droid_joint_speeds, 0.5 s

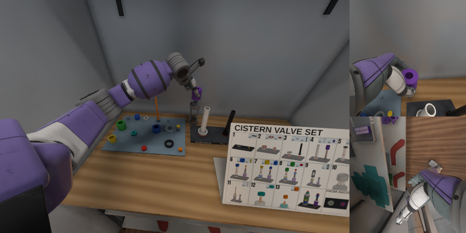R joints -22 30 -9 104 -101 43 -116, 140 -107 677, 11 99 -12, 17 -14 -97, 96, tips 15 -12 123, 21 106 124, 4 106 125, -13 107 122. L joints 93 50 -52 90 45 -72 86, 672 277 1070, 36 -39 -85, -74 -68 0, 44, tips 15 -16 125, 23 -75 125, 7 -75 125, -10 -42 56. Torso joints 440. Base. Head 35 37. Camera 154 50 1337, 65 45 -61, 57 -82 0

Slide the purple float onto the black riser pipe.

[0.00, 0.00, 0.00, 0.00, 0.00, 0.00, 0.00, 0.00, 0.000, 0.000, 0.000, 0.000, 0.000, 0.000, 0.000, 0.000, 0.000, 0.000, 0.000, 0.000, 0.16, -0.45, -0.16, -0.05, -0.18, -0.20, 0.21, 0.69, 0.000, 0.000, 0.000, 0.000, 0.000, 0.000, 0.000, 0.000, 0.000, 0.000, 0.000, 0.000, -0.001, 0.000, 0.000, 0.000, 0.00, 0.00]
